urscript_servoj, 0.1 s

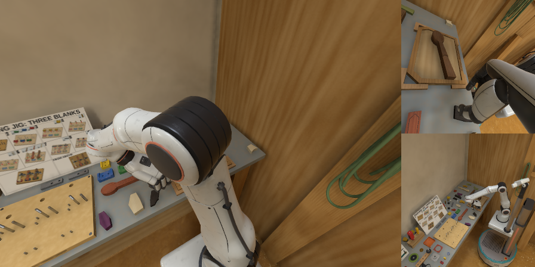R joints -28 13 112 -53 109 121, 427 94 63, -1 -2 -100, -54 -84 2, 28, tips 22 32 176, 22 101 178, 9 62 105, -14 57 94, -30 56 84. Torso joints 469. Base. Camera 15 117 672, 66 -36 -66, -48 -88 0
servoj([-0.4816, 0.2237, 1.9534, -0.9176, 1.8938, 2.1197])
rq_move(203)
set_thumb([0.022, 0.032, 0.176])
set_index([0.022, 0.101, 0.178])
set_middle([0.009, 0.062, 0.105])
set_ring([-0.014, 0.057, 0.094])
set_little([-0.030, 0.056, 0.084])
set_torso([0.469])
set_base([0.000, 0.000, 0.0000])

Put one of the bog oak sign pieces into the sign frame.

servoj([-0.6091, 0.2117, 2.0137, -0.9301, 1.7920, 2.1021])
set_index([0.021, 0.101, 0.178])
